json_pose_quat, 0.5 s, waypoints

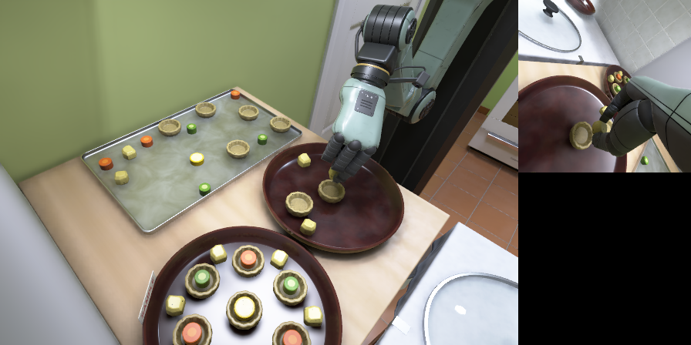R 526 7 91, 12 -14 -98, 86 51 3, 11, tips 20 34 149, 21 74 151, 8 53 80, -14 51 71. Base. Camera 969 167 511, -54 -44 -71, -68 73 7
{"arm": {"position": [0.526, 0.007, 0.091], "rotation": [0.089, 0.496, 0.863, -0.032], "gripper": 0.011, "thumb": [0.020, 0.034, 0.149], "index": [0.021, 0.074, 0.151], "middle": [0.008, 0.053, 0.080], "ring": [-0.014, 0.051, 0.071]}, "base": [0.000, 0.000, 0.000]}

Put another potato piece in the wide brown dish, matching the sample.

{"arm": {"position": [0.457, 0.083, 0.073], "rotation": [0.081, 0.522, 0.848, -0.032], "gripper": 0.000, "thumb": [0.021, 0.041, 0.148], "index": [0.022, 0.067, 0.149], "middle": [0.008, 0.054, 0.080]}}
